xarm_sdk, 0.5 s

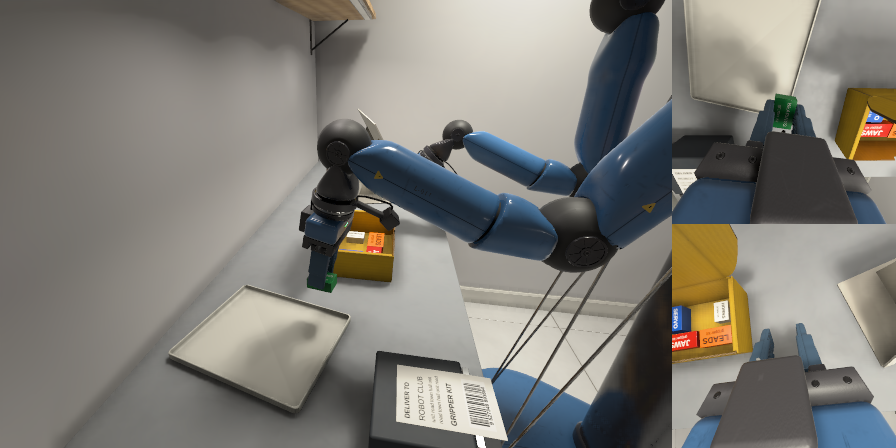R 492 -278 98, 67 0 -74, 0 -100 0, 34. L 610 172 103, 18 -3 -98, -16 -99 0, 29. Base. Camera 502 624 423, 16 -89 -44, -98 -18 0
right.set_servo_cartesian([492.0, -278.4, 98.1, 179.9, -41.9, 0.1])
right.set_gripper_position(311)
left.set_servo_cartesian([609.7, 171.9, 103.5, 179.8, -10.3, -9.4])
left.set_gripper_position(261)
base.move(0.0, 0.0, 0.0)

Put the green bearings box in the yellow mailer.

right.set_servo_cartesian([491.4, -278.3, 98.3, 179.9, -42.0, 0.1])
left.set_servo_cartesian([564.0, 86.6, 118.0, 179.9, -9.9, -4.0])
left.set_gripper_position(0)
